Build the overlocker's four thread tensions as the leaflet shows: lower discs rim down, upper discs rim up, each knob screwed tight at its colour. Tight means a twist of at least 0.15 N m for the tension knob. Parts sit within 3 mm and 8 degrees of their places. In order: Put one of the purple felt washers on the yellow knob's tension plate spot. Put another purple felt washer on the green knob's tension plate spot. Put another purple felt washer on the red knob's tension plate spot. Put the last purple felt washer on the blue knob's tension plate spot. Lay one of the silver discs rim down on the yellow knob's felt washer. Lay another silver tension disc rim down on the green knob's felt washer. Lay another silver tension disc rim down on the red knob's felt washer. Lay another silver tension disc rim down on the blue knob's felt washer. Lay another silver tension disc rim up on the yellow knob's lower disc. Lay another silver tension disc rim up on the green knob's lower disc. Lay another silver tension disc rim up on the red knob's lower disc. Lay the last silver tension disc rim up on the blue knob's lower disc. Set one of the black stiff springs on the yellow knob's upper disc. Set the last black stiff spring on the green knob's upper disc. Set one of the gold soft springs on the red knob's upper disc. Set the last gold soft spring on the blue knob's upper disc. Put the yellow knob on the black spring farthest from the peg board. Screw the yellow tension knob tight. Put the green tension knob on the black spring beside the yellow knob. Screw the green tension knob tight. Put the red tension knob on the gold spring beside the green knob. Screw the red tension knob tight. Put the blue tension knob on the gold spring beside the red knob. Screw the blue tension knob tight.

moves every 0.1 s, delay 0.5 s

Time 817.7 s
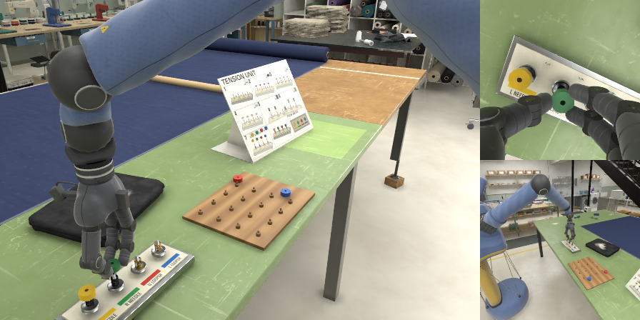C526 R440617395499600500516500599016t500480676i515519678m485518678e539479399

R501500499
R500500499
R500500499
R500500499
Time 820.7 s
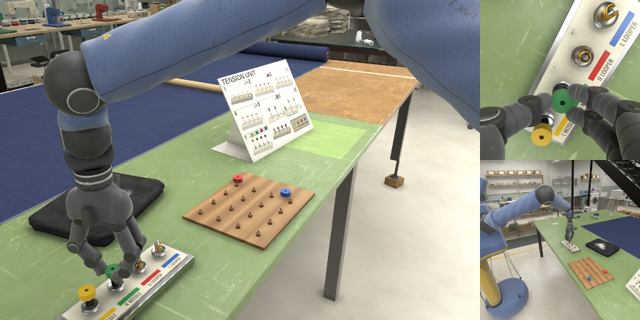C526 R439620395500600500598500481016t500480676i515519678m485518677e541494408

R503501500501551500500
R503501500500550500500
R503500499500547500500e500512504
R503501499500545499500
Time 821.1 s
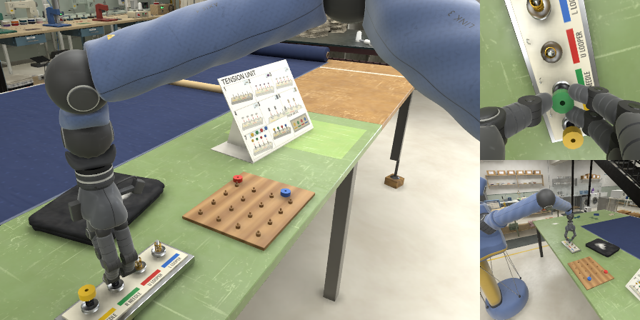C526 R439620396500600500559500419016t500480676i515519678m485518677e543499411

R502501499500545499500
R502500499500544500500e498497498
R502500499501545500500i500492497
R502500499501546500500
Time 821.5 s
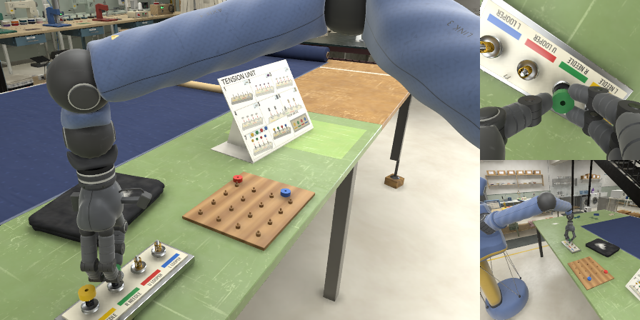C526 R440620396499600500490500401016t500480676i515519678m485518677e544504413

R502500499500547500500
R502500498500547500500e499500500
R501500498500546500500e496495497
R501500498500545500500
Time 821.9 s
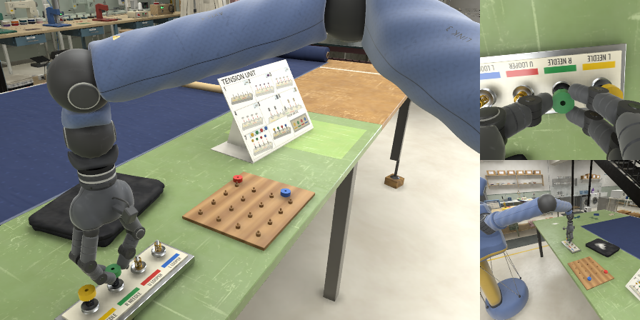C526 R440620396500600500430500428016t500481676i515519678m485518677e544505414

R500500498500546500500
R500500498500547500500
R500499498500541500500e498511503
R501499499500522500500
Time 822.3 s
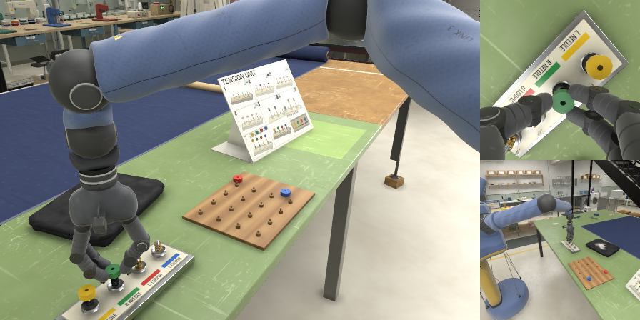C526 R441620396500600500401500490016t500480676i515519677m485518677e545505414

R501500499500507500500
hold
hold
R501499499t500505499i500496499m500498500
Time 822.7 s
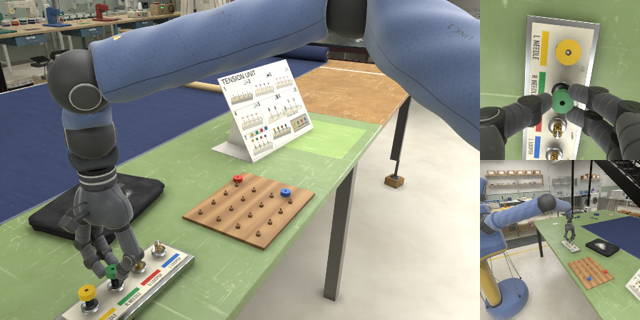C526 R441620395500600500416500555016t500480676i515519677m485518677e544505414

R501498499t500501500i500499500m500499500e497494497
R500495499t500499500i500501500m500501500e496489495
R499493499500496500500t500497500i500503500m500503500e496490495
R500493499500480500500t500497500i500504500m500504500
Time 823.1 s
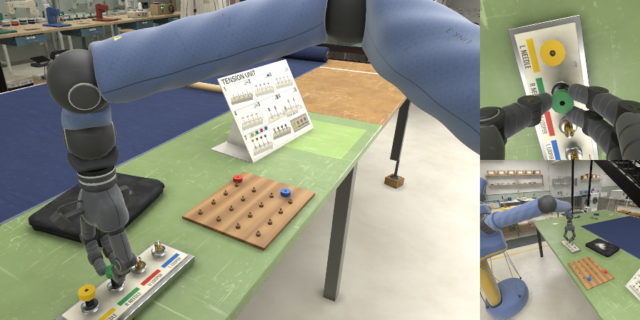C526 R440620395500600500429500570016t500480676i515519677m485518677e544507414

R501494499500462500500t500497500i500504500m500504500
R501497499500452500500i500502500
R502498500500450500500t500498499i500502500m500503500e497493496
R501498500500450500500
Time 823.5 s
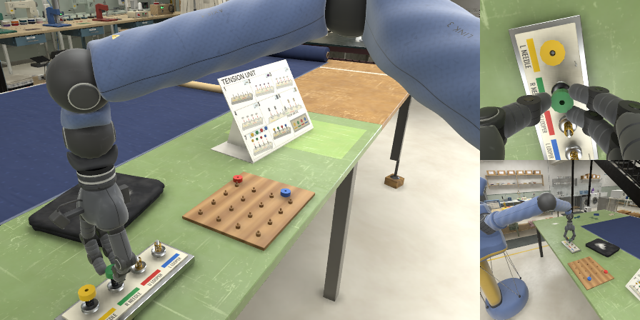C526 R440620395500600500428500570019t500478677i515520678m485519678e544504413

R501499500500450500500m500502500
R501498500500450500500t500499500i500501500e497492496
R501498499500450500500
R501499499500450500500
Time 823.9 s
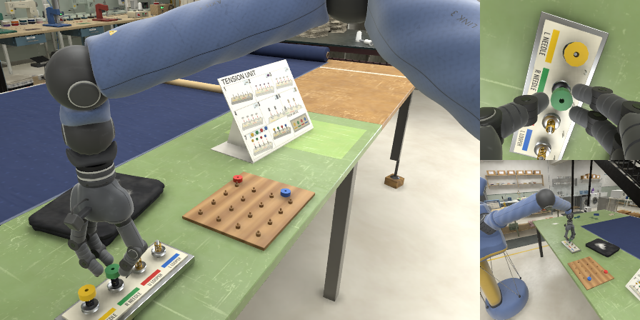C526 R440618395500600500402500521026t500475677i515524678m485523678e543499411

R500498499500452500500
R500498499500454501500e496493495
R500498499500456501500e498500499
R500498500500455500500e497500498
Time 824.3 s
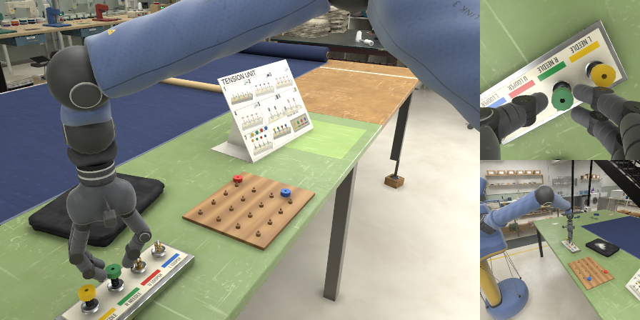C526 R441618396500600500414500449029t500474676i515525678m485525678e543494409

R500498499500452500500
R499498498500451500500
R500498498500450500500
R500498498500450500500e493491492
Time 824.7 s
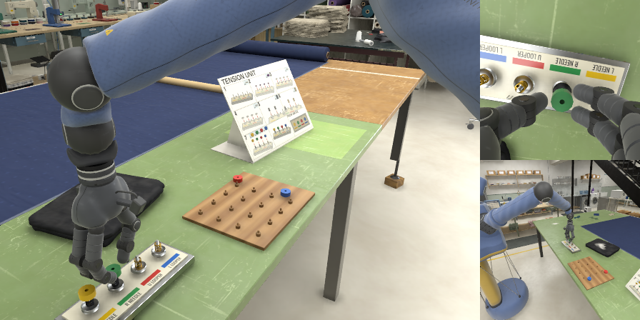C526 R440619396500600500467500406029t500474676i515525678m485525678e542489406

R500498498500449500500
R499499498500450501500
R499498498500449501500
R500498498500449500500
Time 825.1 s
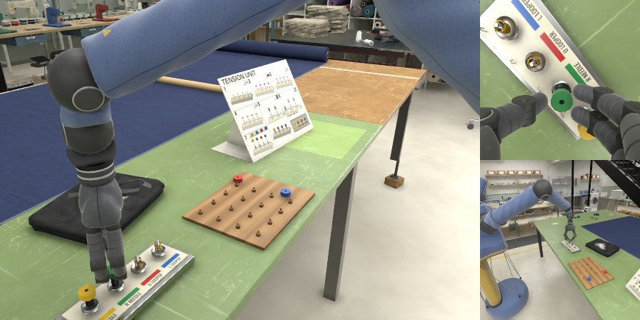C526 R440618396500600500536500407029t500473676i515525678m485525678e540485403

R501498498500448500500e491488488
R500498498500448500500
R500498499500448501500
R501498498500450501500e492490488
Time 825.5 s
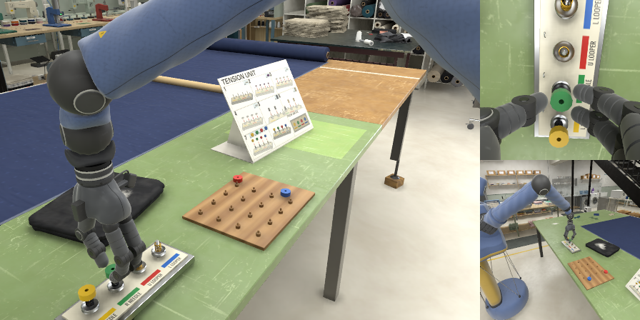C526 R439619396500600500590500456029t500473676i515525678m485525678e538479399

R501497498500451500500e493493491
R501497498500452500500e495499496
R501498498500452500500e497502500
R502499498500452500500t500503500i500497500m500497500e498504502
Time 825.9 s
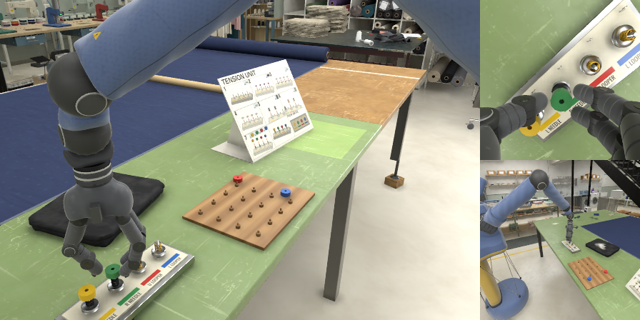C526 R439619395500600500595500532029t500473676i515525678m485525678e535472392

R502499499500452500500t500502500i500499500m500498500e498504502
R502500499500455500500t500503500i500497500m500497500e498504502
R501501498500471500500t500504500i500496500m500496500e499507505
R501501498500489500500m500496500e500511509
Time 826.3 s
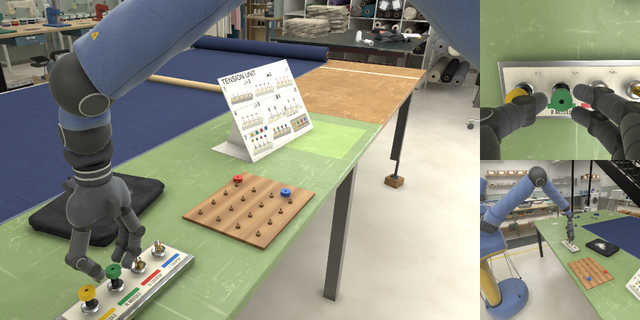C526 R439618395500600500550500587029t500473676i515525678m485525678e533468388

R501501499t500503500i500496500e501513510
R500501499500504500500i500499500m500499500e501513510
R500501499500522500500t500505498i500498499m500497499e502516513
R500500499500541500500t500507497i500496498m500495498
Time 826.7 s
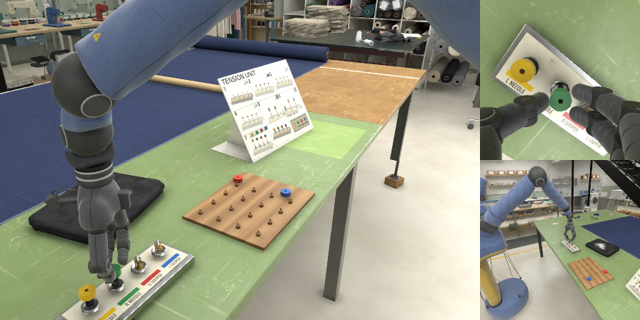C526 R440619395500600500485500599025t500476676i515523678m485523678e533468388

R499499499500548500500
R499499499501546500500t500508498i500496499m500495499
R500498499501544500500m500495499
R500498500500545500500
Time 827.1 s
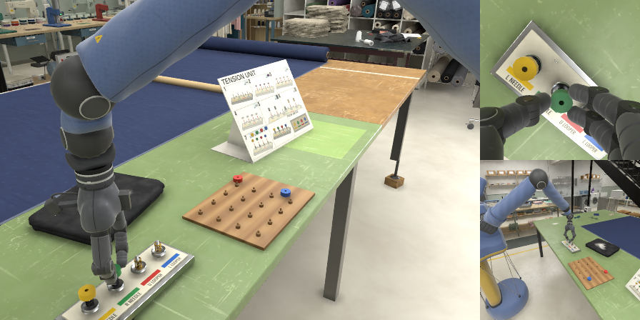C526 R440620395500600500487500599020t500478676i515519678m485520678e534471391

R500499500500547500500i500495499m500494498
R500499500500549500500
R501499500501550500500
R501499500501551500500
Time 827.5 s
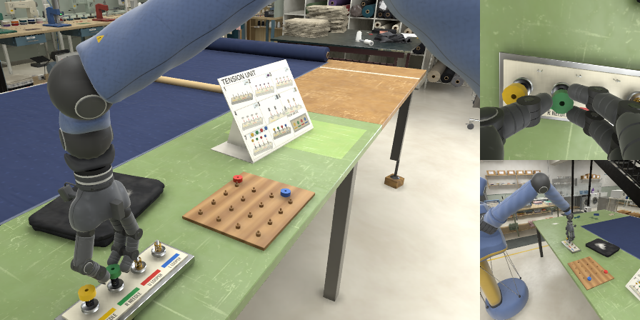C526 R439620395500600500552500585017t500480676i515518677m485519677e536477396

R501499500500550500500e503519512
R502499500500550500500
R502500500500550500500
R502499499500551500500e502517509
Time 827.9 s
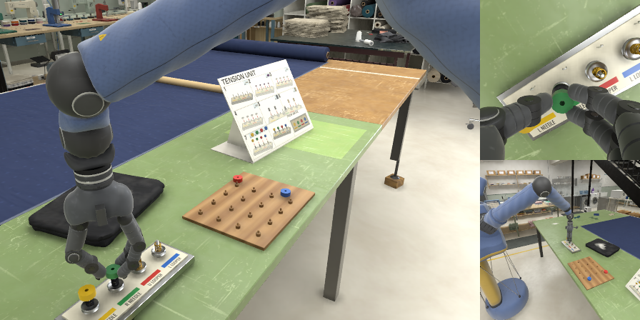C526 R439620395500600500595500531017t500480676i515518677m485519678e538482401

R502499499500550500500
R503500499500550500500
R503499499500550499500e500516507
R502499499500550499500
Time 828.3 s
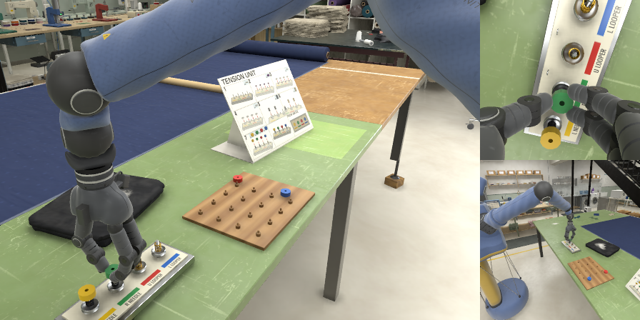C526 R439620396500600500591500458017t500480676i515518677m485519678e540488405

R502499499500550500500
R503499498501551500500e501515506
R502499498500550500500
R502499498500550500500
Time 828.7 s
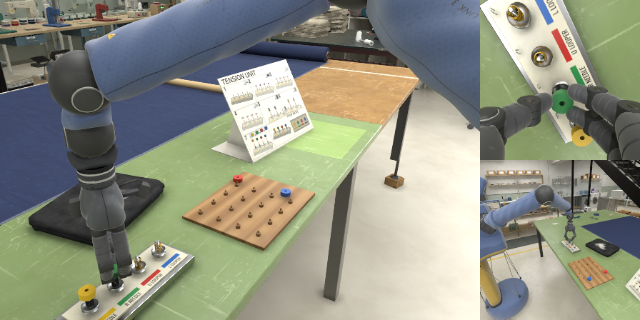C526 R440620396499600500539500408017t500480676i515518677m485519678e542493408

R502499498500550500500e499513505
R501499498500548499500
R501499498500546500500e498513504
R500499498500546500500
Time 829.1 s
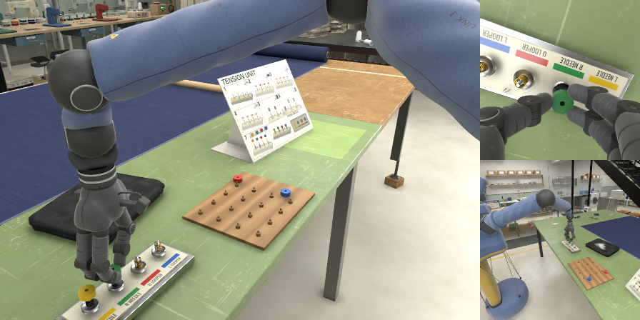C526 R440620396500600500466500406016t500480676i515518677m485519678e544499411

R500499498500545500500e499504501
R500499498500544500500
R499499498501544500500e496496497
R499499499500545500500
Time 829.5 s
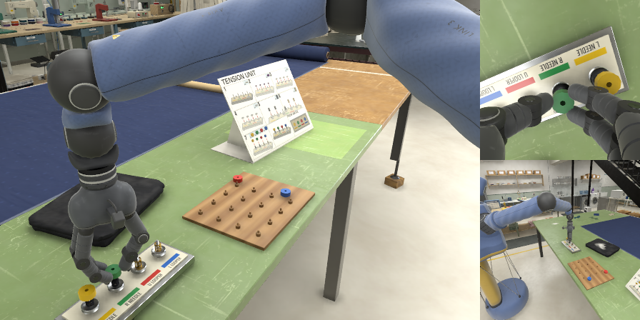C526 R441620396500600500412500453016t500480676i515519678m485520678e544503413

R499498498500547500500
R499499499500547500500
R500499499501533500500
hold
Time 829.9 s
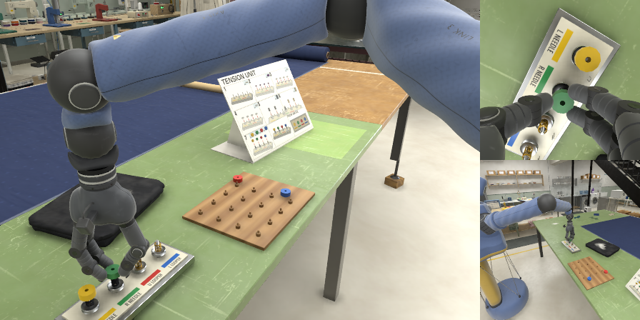C526 R441620395500600500402500517016t500480676i515519677m485519678e544505414

R500498499500502500500
hold
Ri500497499m500496499
Rt500503499i500499500m500498500
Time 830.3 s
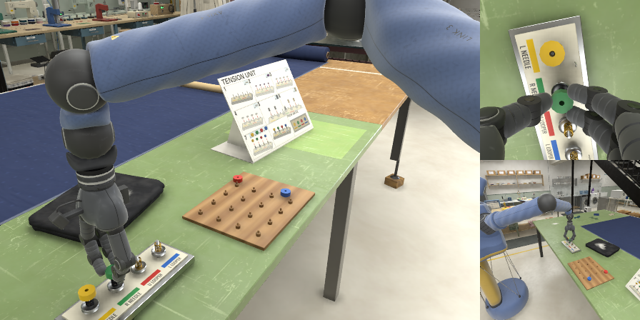C526 R440620395500600500434500575016t500479676i515518677m485518677e544505414

R500497499t500499500i500501500m500501500e498495498
R500496499t500498500i500502500m500502500e498491496
R501495499501498500500t500497500i500503500m500503500e498490496
R501495499500483500500t500497500i500504500m500504500e499491496
R501495499500464500500t500497500i500504500e499491496
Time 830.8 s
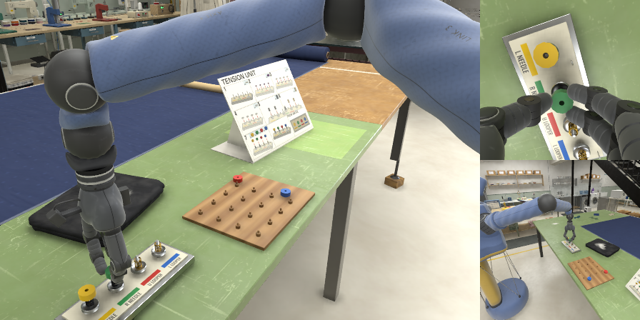C526 R440620395500600500438500579017t500479676i515518677m485518677e544505414

R502497499500453500500m500503500
R501497500500450500500i500503500
R501497500500450500500t500499500m500502500
R502498499500450500500e498494497
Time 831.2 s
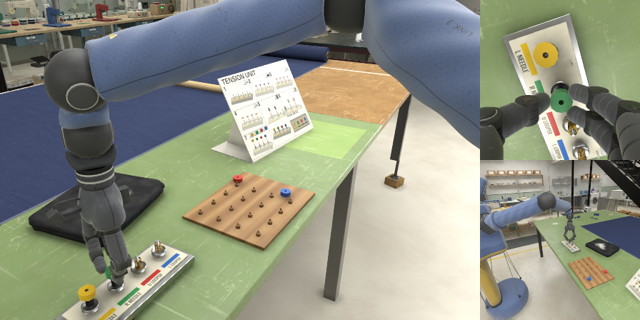C526 R440620395500600500437500578021t500477677i515520678m485520678e543502412

R501498499500450500500
R501499500500450500500
R500498500500450500500
R501498499500451500500
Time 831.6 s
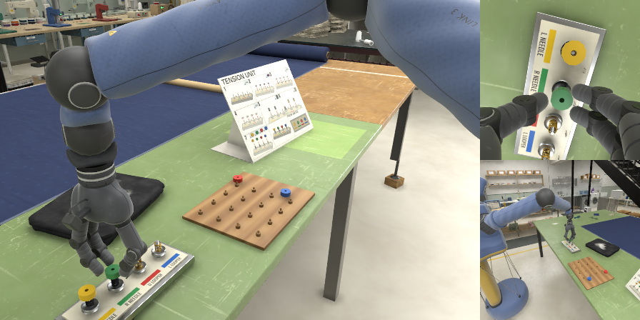C526 R440619395500600500404500527028t500474677i515524678m485524678e543497410

R501498499500454500500e497496497
R500498500500456500500e498501500
R500499500500456500500
R499499499500453500500
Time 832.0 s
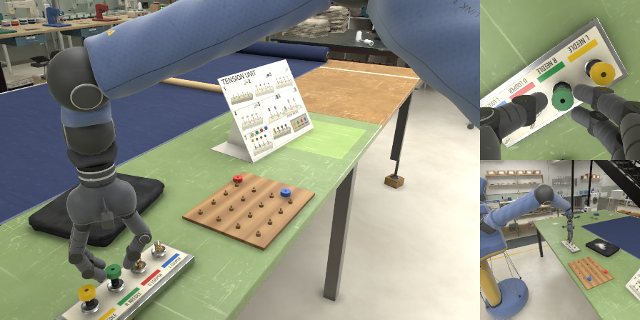C526 R441619396500600500411500455030t500473677i515525678m485525678e542492408

R499498498500451500500
R499498497500450500500e494491492
R500498498500450500500
R500499499500450500500
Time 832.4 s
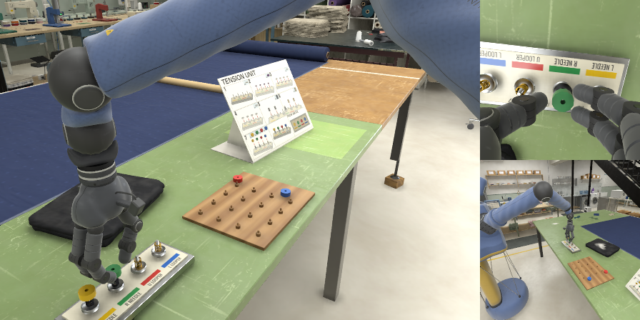C526 R441618396500600500461500408030t500473677i515525678m485525678e542489406

R499498499500450500500
R499497498500449501500
R500498497499448501500
R500498497500448500500e491490489
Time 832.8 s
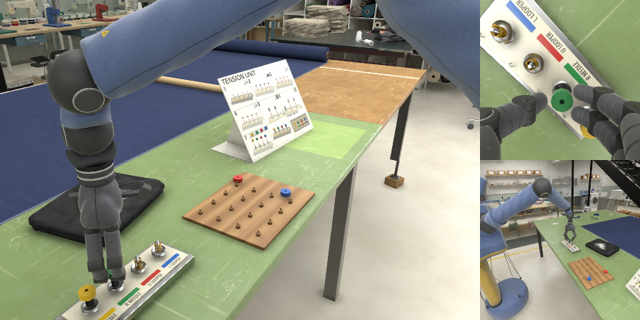C526 R440619396500600500531500405030t500473677i515525678m485525678e539483402

R500498498500449500500
R500498498500448500500
R501498498500449500500e491490487
R500497498500451501500e495496494
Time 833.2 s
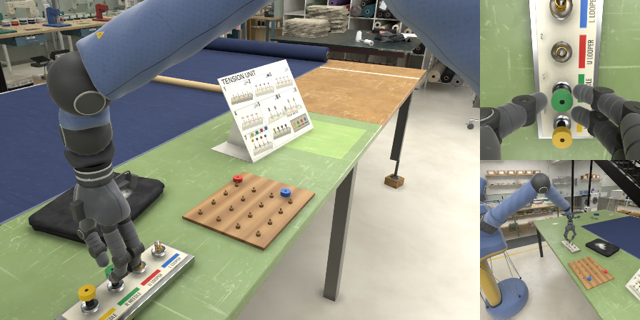C526 R439619396500600500587500451030t500473677i515525678m485525678e537476396

R501498498500452501500e498502500
R502498499500452500500e498504502
R502499498500452500500t500501500e497504502
R501499498500452500500t500502499e497504502
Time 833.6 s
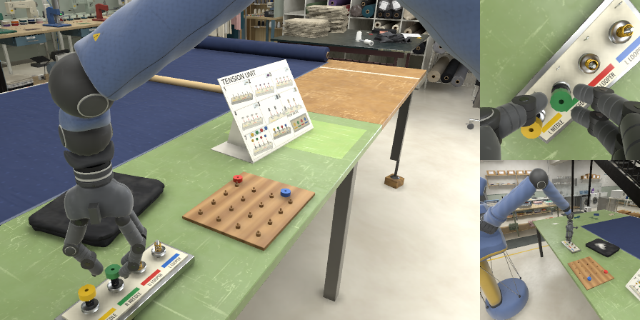C526 R439619395500600500596500526030t500473677i515525678m485525678e533470390

R501499498500451500500t500505499i500498500m500497500e497504502
R502499499500458500500t500505500i500496500m500496500e498505503
R502500499500476500500m500496500e499508506
R501502499500492500500t500503500i500496500m500496500e500512509
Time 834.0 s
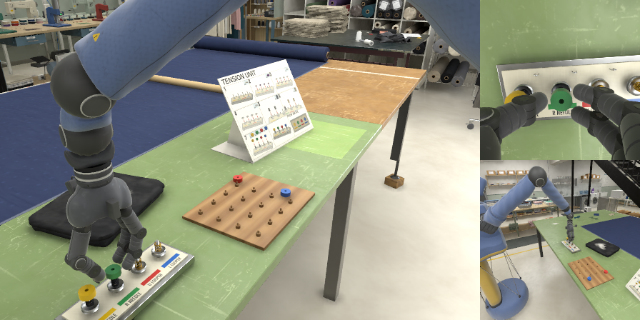C526 R439619395500600500555500584030t500473677i515525678m485525678e533468388

Rt500500501i500501500m500501500e500514510
R500501499500507500500t500503499i500499500m500499500
R500501499500526500500t500507498i500497499m500496499e502516513
R500500499500543500500t500509496i500495498m500494498
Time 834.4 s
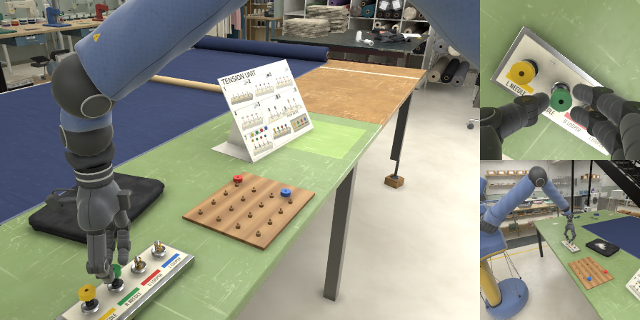C526 R440619395500600500489500599024t500477676i515524678m485523678e533468388

R500499499500548500500t500508497
R499498500501546500500t500508497i500496499m500495498
R499498500501544500500m500495499
R500498500501547500500
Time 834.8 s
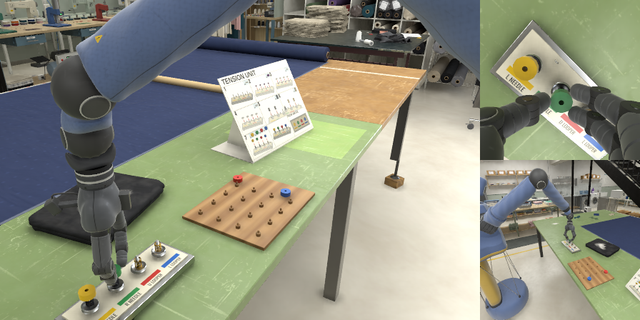C526 R440620395500600500485500599022t500477677i515522678m485522678e534471392

R500498500500549500500
R500499500500551500500
R501499500500551500500i500496499
R501499500501550500500
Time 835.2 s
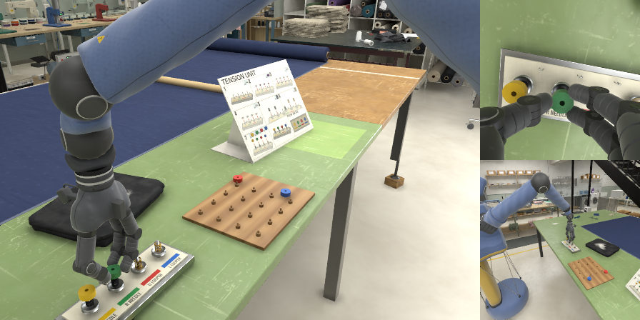C526 R439620395500600500547500588017t500480676i515519677m485519677e536477397

R501499500501549500500e503519511
R502499500500550500500
R503499500500551500500
R503499500500550500500
